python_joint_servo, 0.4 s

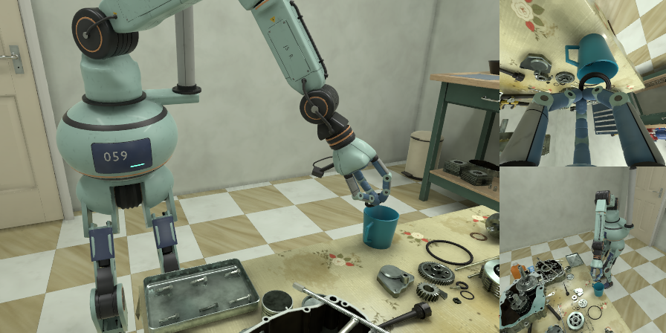R joints -46 58 88 0 -5 -61, 440 523 131, 34 46 -82, -33 87 35, 2, tips 0 -9 143, 9 3 143, -8 2 144. Torso joints 291. Camera 988 -1 474, -87 34 -36, 36 93 0
arm.servo_j([-0.809, 1.007, 1.537, -0.003, -0.092, -1.061])
arm.gripper.move(0.002)
arm.move_thumb(0.000, -0.009, 0.143)
arm.move_index(0.009, 0.003, 0.143)
arm.move_middle(-0.008, 0.002, 0.144)
torso.move(0.291)

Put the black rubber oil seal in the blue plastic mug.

arm.servo_j([-0.823, 1.060, 1.467, -0.048, -0.083, -1.017])
arm.gripper.move(0.000)
arm.move_thumb(0.000, -0.006, 0.141)
arm.move_index(-0.001, 0.000, 0.138)
arm.move_middle(0.001, 0.000, 0.138)
